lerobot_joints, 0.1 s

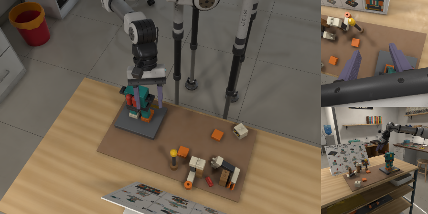R joints 63 102 -74 111 -86 74 27, 777 0 227, 45 21 -87, 42 -91 -1, 56. Torso joints 640. Base. Camera 1264 283 1025, -51 -26 -82, -39 92 -5
{"j1.pos": 63.3, "j2.pos": 101.8, "j3.pos": -73.6, "j4.pos": 110.5, "j5.pos": -85.5, "j6.pos": 73.9, "j7.pos": 26.7, "grip.pos": 51, "t1.pos": 640.2, "forward.pos": 0.0, "left.pos": 0.0, "turn_left.pos": 0.0}

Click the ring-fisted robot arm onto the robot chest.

{"j1.pos": 57.4, "j2.pos": 99.3, "j3.pos": -74.5, "j4.pos": 105.1, "j5.pos": -82.5, "j6.pos": 74.0, "j7.pos": 12.6, "grip.pos": 46, "t1.pos": 640.3, "forward.pos": 0.0, "left.pos": -0.1, "turn_left.pos": 0.0}
